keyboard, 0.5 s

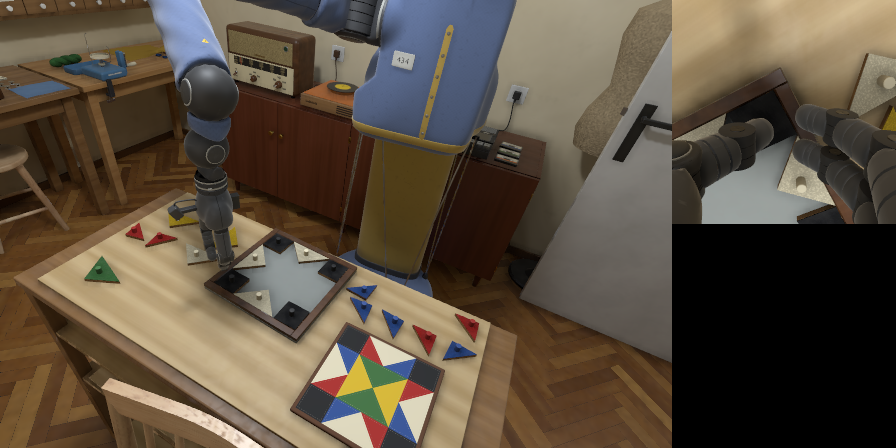R -202 577 613, 0 100 -1, -47 1 88, 16, tips 0 -20 177, 15 18 178, -15 18 179. Base. Camera 663, 6 60 80, 100 -9 0

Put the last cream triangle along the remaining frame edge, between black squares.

> a74 f17 w55
